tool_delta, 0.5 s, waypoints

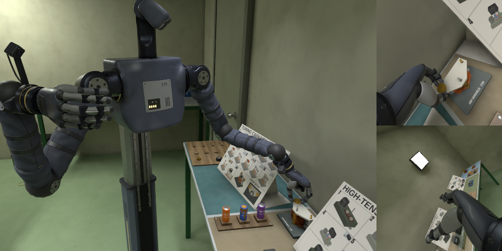R -175 109 518, 94 4 33, 33 1 -94, 96, tips 15 -12 123, 21 106 124, 4 106 125, -13 107 122, -28 104 102. L 457 629 906, 0 100 0, -96 0 29, 24, tips 19 -27 124, 24 -66 125, 6 -66 124, -10 -41 58, -22 -41 53. Base. Camera 711, 0 32 95, 100 0 0

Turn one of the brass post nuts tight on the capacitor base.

R500500500 L500500500500500468501t499499500i500500500m500500500r500499500l500500500 B500500500
